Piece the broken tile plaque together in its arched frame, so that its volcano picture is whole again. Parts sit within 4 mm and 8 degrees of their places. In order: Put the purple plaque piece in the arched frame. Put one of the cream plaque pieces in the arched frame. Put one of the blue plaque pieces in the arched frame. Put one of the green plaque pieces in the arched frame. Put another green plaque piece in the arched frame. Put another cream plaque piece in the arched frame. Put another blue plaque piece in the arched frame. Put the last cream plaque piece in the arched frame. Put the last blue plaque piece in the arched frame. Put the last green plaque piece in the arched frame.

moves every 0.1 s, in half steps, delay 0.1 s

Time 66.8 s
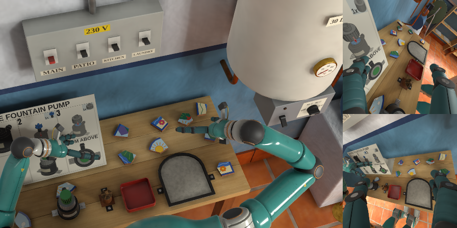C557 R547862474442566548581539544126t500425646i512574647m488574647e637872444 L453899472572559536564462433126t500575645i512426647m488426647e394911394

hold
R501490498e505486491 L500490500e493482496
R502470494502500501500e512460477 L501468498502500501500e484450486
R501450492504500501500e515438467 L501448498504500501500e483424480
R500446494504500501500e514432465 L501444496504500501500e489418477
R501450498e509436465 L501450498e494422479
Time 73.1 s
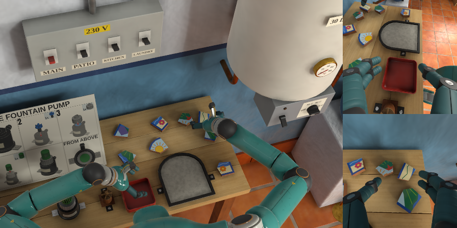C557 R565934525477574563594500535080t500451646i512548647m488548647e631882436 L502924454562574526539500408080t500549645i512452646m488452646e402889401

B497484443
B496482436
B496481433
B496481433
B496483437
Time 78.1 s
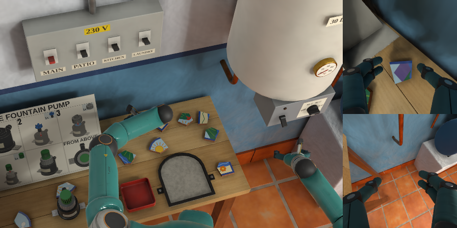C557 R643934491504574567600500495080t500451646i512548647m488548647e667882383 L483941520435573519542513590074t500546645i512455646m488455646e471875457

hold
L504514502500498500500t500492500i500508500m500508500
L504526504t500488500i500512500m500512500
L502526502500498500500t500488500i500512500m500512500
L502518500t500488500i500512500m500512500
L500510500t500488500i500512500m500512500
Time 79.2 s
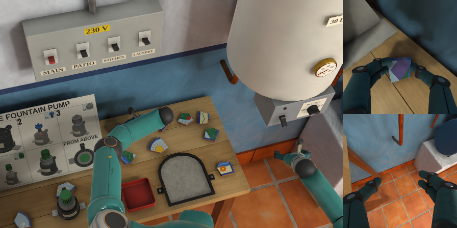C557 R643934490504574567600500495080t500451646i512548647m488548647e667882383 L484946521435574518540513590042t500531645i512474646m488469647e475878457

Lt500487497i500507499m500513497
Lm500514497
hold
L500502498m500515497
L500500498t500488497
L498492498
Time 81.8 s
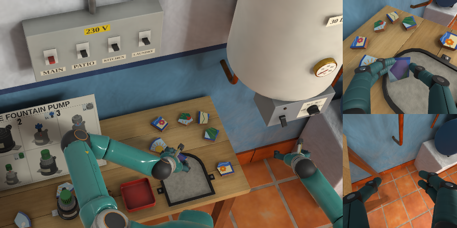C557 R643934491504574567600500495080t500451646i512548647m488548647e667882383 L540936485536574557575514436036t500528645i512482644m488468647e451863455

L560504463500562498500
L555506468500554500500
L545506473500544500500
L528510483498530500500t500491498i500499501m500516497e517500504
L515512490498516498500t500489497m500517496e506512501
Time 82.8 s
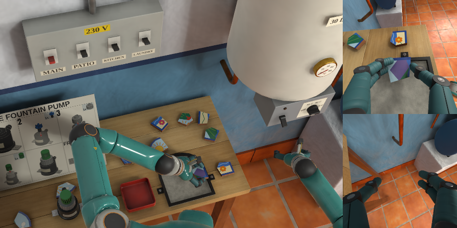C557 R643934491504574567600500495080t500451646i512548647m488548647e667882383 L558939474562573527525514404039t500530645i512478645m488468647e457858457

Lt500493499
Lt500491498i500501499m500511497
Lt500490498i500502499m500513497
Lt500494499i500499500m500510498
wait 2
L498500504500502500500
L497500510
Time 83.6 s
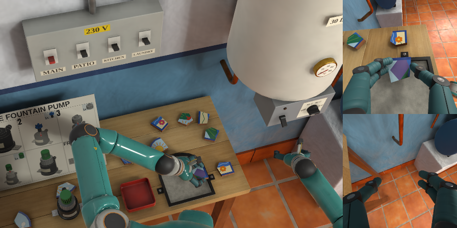C557 R643934491504574567600500495080t500451646i512548647m488548647e667882383 L558940474563573527525513404040t500530646i512477645m488469647e457859457

L497500508500502500500
L496504504t500493498i500501500
L498506500t500491498i500502500m500511498
L500510498t500490497m500512497
L500510500t500489497i500503499m500514497
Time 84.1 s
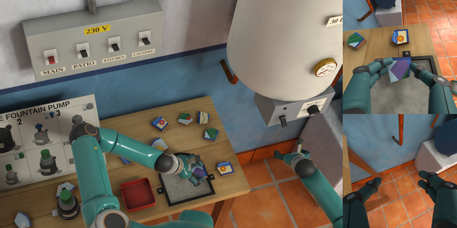C557 R643934491504574567600500495080t500451646i512548647m488548647e667882383 L557941475563573526524513404039t500530646i512478645m488469647e457858457

L500510500t500488497i500503499m500515496
L502510500t500487497i500504499m500516496
L500510500
L500510500m500517496
L502508500e498516498
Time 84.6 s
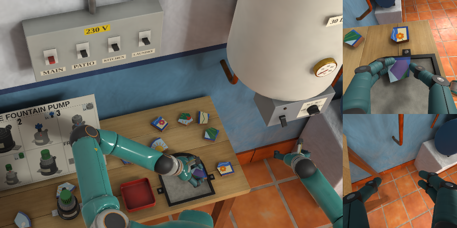C557 R643934491504574567600500495080t500451646i512548647m488548647e667882383 L557944475563573526524513404036t500528645i512482644m488468647e458861457

Le496516496
hold
L500500502
hold
L500500500
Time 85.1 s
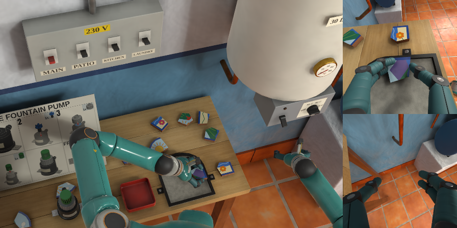C557 R643934491504574567600500495080t500451646i512548647m488548647e667882383 L558945475563573526524513404036t500528645i512482644m488468647e457863457

hold
hold
hold
L502498496
hold
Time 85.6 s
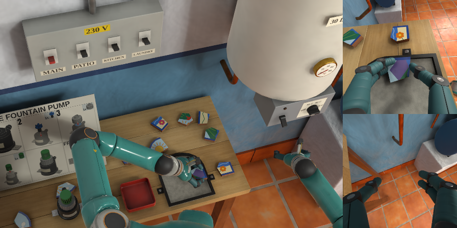C557 R643934491504574567600500495080t500451646i512548647m488548647e667882383 L558944475563573526524513404036t500528645i512482644m488468647e457863457

L502500496
hold
L500500500
hold
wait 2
R492496499500498500500t500506500i500496500m500496500 L500502500t500493498m500511498
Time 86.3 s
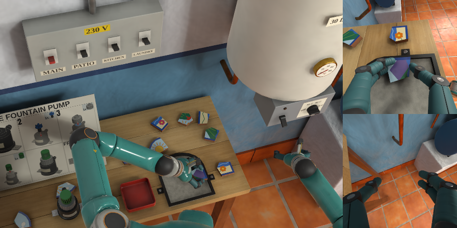C557 R643934491504574567600500495080t500451646i512548647m488548647e667882383 L558944475563573526524513404036t500528645i512482644m488468647e457863457

R479492496500494498500 Lt500499500m500502500
R455494493500486496500i500496500 Lt500501500i500499500m500499500
R428498490500478496500i500495500m500496500 L500498500t500502500i500497500m500498500
R404502487497470494500t500503500i500497500m500498500 L500488500t500503500i500495500m500496500
R390500486497466494500t500511499i500491499m500491499 L498476500500500502500t500506500i500490501m500494500
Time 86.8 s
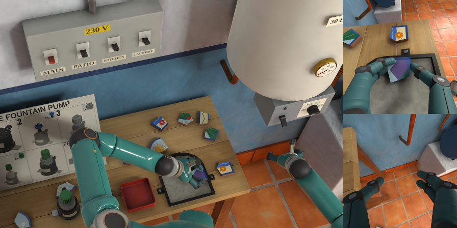C557 R633933489499574567600498505070t500457646i512544647m488544647e667883384 L558945475563573526524513404039t500530646i512482644m488466647e457864457

R384500485499464494500t500503500i500497500m500497500 L491462507497494506500t500514500i500479502m500486500
R383502483501462492500t500498500i500499500m500499500 L480456516493488511500t500513500i500479502m500490500
R383506483501462492500i500502500 L465460528492482519500m500495499
R388512485499466494500t500497500i500502500 L456474537487476526500i500492500m500500499
R402518487499470494500 L449482544483472528500
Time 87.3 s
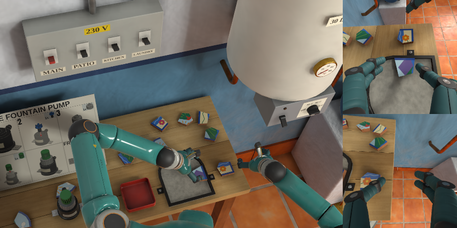C557 R601934484481575563592491538063t500459645i512539647m488540647e661886392 L553935478554579528531512406070t500544646i512460647m488455647e458850457

R424526490500476496500 L447490548483470528500i500498500
R455528493500484498500 L447494548481470526500
R481526496 L447498546479470527500
R496514498 L447500546479470525500
R500504500 L447504546476470523500
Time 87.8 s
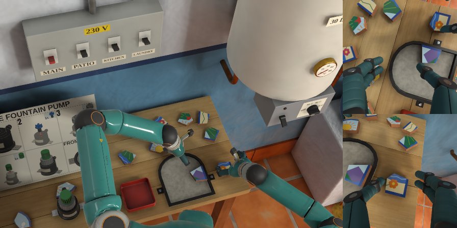C557 R583940481472576559583488555065t500458645i512540647m488540647e654891398 L538932491525594524554507416072t500545646i512456647m488456646e463837458

L447508546474470523500
L449514544474470521500
L456522539478474517500
L465530532483480512500
L478532519491488507500
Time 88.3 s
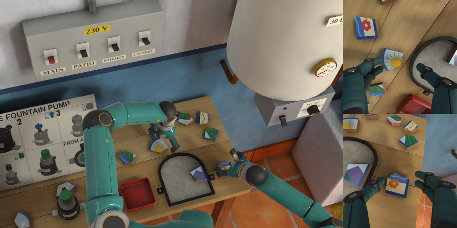C557 R583941481472576559583488555065t500458645i512540647m488540647e654891398 L523935503502600505575502434072t500545646i512456647m488456646e469843459

L491524507
L498514502
hold
hold
hold
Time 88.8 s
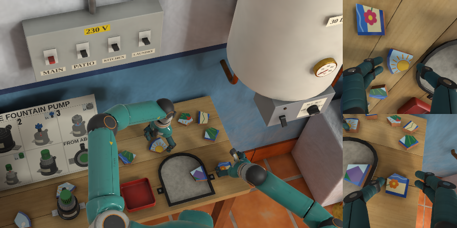C557 R583940481472576559583488554065t500458645i512540647m488540647e654891398 L520940506499600501578501438072t500545646i512456647m488456646e471848460

hold
R500502496502500500500
R497506492502498500500
R497510494
R500512498
R500520498
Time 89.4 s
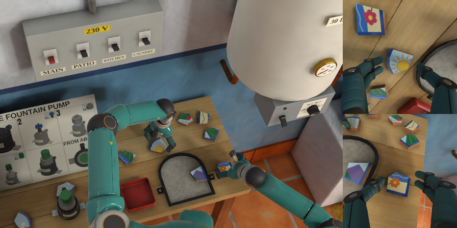C557 R583942480472575560583487555065t500458645i512540647m488540647e655892397 L520940506499600501578501438072t500545646i512456647m488456646e471848460

R500524498
R500520498
R500512500
hold
hold
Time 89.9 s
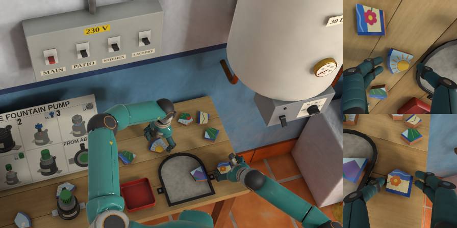C557 R583946480472575560583488555065t500458645i512540647m488540647e654894396 L520940506499600501578501438072t500545646i512456647m488456646e471848460

hold
Rt500508500i500492500m500492500
Rt500512500i500488500m500488500
Rt500512500i500488500m500488500
Rt500505500
Rt500504499i500500499m500496499
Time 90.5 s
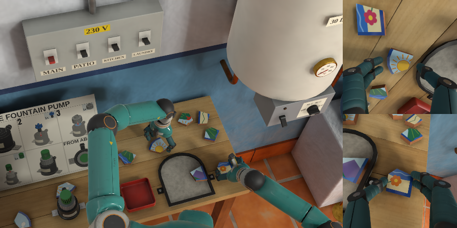C557 R583947480472575559583488555049t500466646i512530647m488534647e654894396 L520940506499600501578501438072t500545646i512456647m488456646e471848460

Rt500509498i500498499m500492498
Rt500513496i500496498m500489497
Rt500512497m500488497
Rt500513497i500494499m500484497
hold
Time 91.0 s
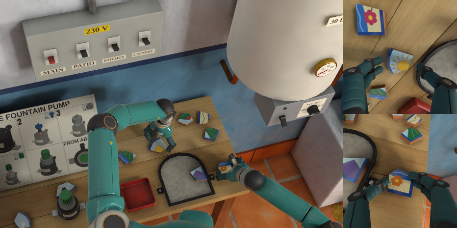C557 R583947480472575559583487555045t500468645i512525645m488536647e654894396 L520941506499600501578501438072t500545646i512456647m488456646e471848460

Rm500483497
Ri500498500
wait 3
R500498500
R500488500
R496478496
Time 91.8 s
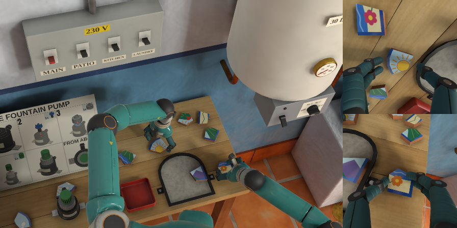C557 R583946480472575559583488555043t500469645i512521645m488536647e654894396 L520941506499600501578501438072t500545646i512456647m488456646e471848460

R480472484
R462472466
R438480449500498500500
R424492436
R427500438500498500500 L500500500498500500500
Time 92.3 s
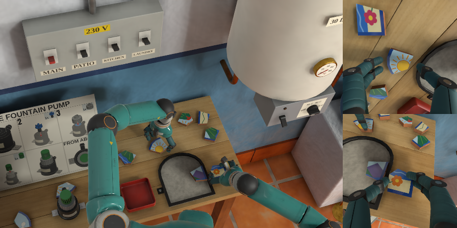C557 R572940471471575559582488556043t500469645i512521645m488536647e653895397 L520940506499600501578501438072t500545646i512456647m488456646e471848460

R438502447
R458504465
R478508480
R491506493
hold
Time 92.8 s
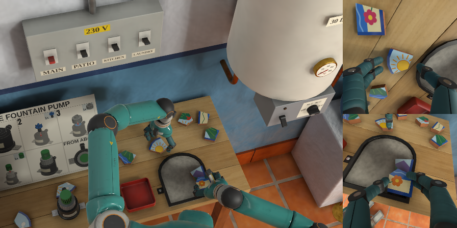C557 R560941461471575559582488556043t500469645i512521645m488536647e646902398 L520940506499600500578501438072t500545646i512456647m488456646e472848460

hold
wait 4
R500500498
R497500492
R495500491
R495500493
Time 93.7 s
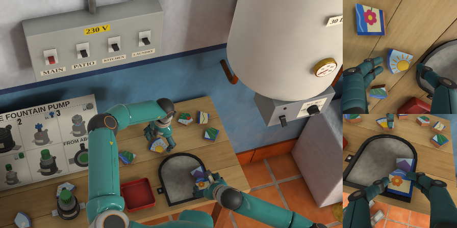C557 R560941460471575559582488556043t500469645i512521645m488536647e645903398 L520940506499600500578501438072t500545646i512456647m488456646e472848460

R498502498
R500506500
R500508500
R500508500
R500508500
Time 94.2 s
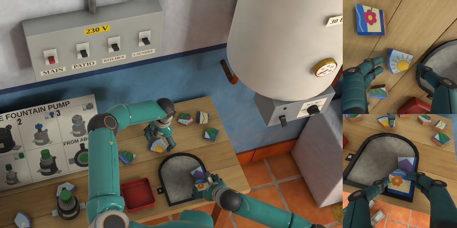C557 R559942459470575559582488556043t500469645i512521645m488536647e645904397 L520940506499600500578501438072t500545646i512456647m488456646e472848460

R500506500
R498504502
hold
R500502500
R502502500
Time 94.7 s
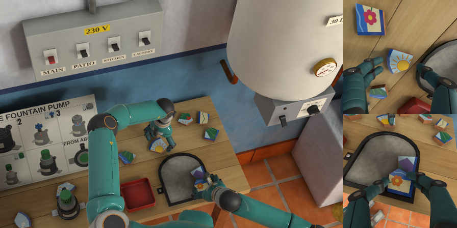C557 R559944459470575559582488556043t500469645i512521645m488536647e645904397 L520940506499600500578501438072t500545646i512456647m488456646e472848460

R502502500
R500502500
hold
hold
hold
L498504502502496500500
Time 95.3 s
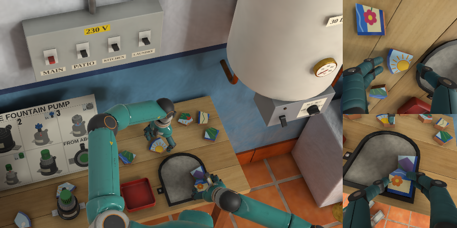C557 R559944459471575559582488556043t500469645i512521645m488536647e645904396 L520940506499600500578501438072t500545646i512456647m488456646e472848460

L499506506502494500500
L498510504500494500500
L500512502
L500520500
L500524502
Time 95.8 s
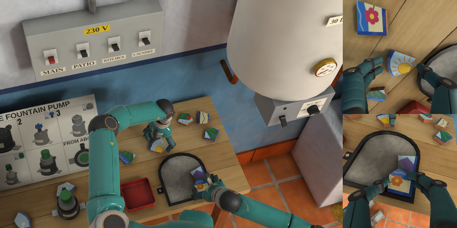C557 R559944459471575559582488556043t500469645i512521645m488536647e645904396 L520943507499600501580501441072t500545646i512456647m488456646e472850460

L500520502500498500500
L500512500
hold
hold
L500504500
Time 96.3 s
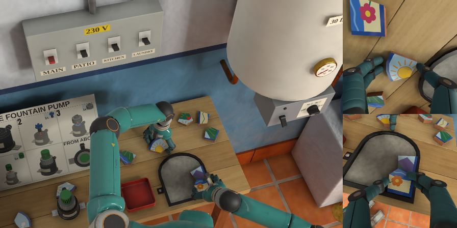C557 R559944459470575559582488556043t500469645i512521645m488536647e645904397 L520946507499600501581501441072t500545646i512456646m488456646e473852461

hold
Rt500508499m500486498 Lt500496500i500504500m500504500
R500500502t500503500m500495500 L500502500t500488500i500512500m500512500
R500502502t500499500i500501500m500501500
Rt500498500i500502500m500502500 Lt500488500i500512500m500512500
R500498500t500497499i500504500m500503499 Lt500498499i500500501m500501500
R500488500t500496500i500505500m500505500 Lt500493499i500502500m500505500
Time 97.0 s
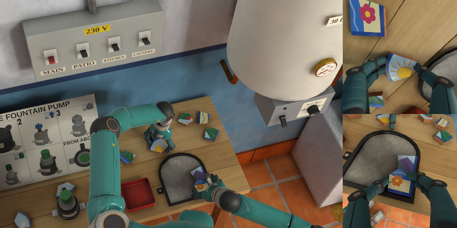C557 R559944459470575559582488556045t500467645i512522645m488537647e645904396 L520946507499600501581501441056t500538646i512465646m488464647e473853461

R500476500t500488500i500519501m500511499 L498500500t500488497i500506499m500509498
R499458494500500502500t500489501i500520502m500509500 L498490500t500486497i500507499m500510498
R498448486498500504500m500504500 L502480498500504500500t500485497i500510498m500513498
R497460470495500511500t500496500i500509501 L511472495500516500500e502476500
R495480458494498515500 L519474488500528500500e508478499
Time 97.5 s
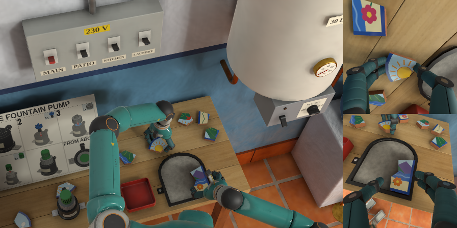C557 R559936458469575559582489556072t500455646i512542647m488547647e646901398 L520944507499600501580501440055t500536645i512465647m488464647e473851461

R498498464493498513500i500502500m500499500 L532482480500544500500e510486501
R498504480497498508500 L539484475500556498500e514492500
R499508490 L543496471498562500500e516500502
L545492475500564500500e520498502
L545500469498566498500e522502501
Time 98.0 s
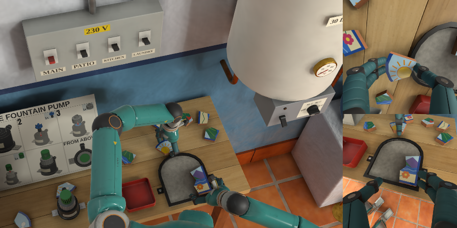C557 R558934451462574555582499558075t500454645i512545647m488546647e650902393 L529940501499600502547502412054t500536645i512465646m488464647e476847461

L545494473500566498500
L545498471500566498500
L543502471500564500500
L543502473500564500500
L543500473500564498500
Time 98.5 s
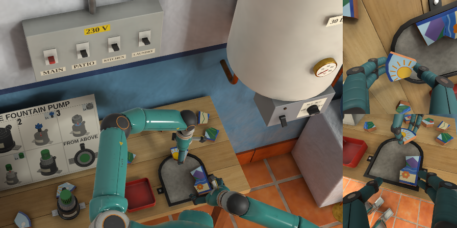C557 R558934450462574555582499558075t500454645i512545647m488546647e650902393 L541940493500600502486502401054t500536645i512465646m488464647e482848461

L539500473500558498500
L532500478500548500500
L522504485500532500500
L513506492500516500500
L506504497500508500500
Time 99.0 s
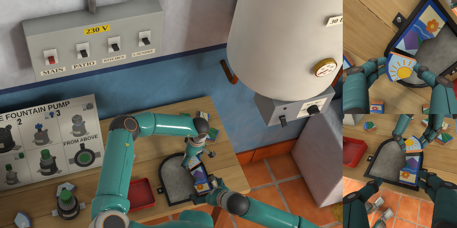C557 R558934450462574555582499558075t500454645i512545647m488546647e650902393 L551940487500600502441501420054t500536645i512465646m488464647e488850461

hold
hold
hold
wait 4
L500504498502502498500
L500508498
